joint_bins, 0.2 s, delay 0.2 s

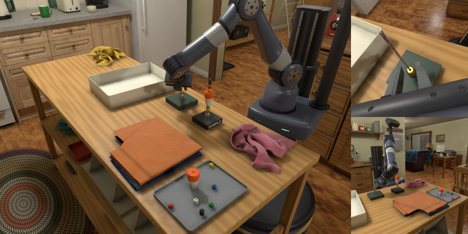R joints 36 45 78 -39 84 -49, 327 -362 86, -63 -31 -71, -45 89 1, 26. Torso joints 439. Base. Camera 1227 318 621, -67 -53 -52, -62 78 0

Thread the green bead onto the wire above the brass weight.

128 115 117 128 147 114 61 128 128 128 128
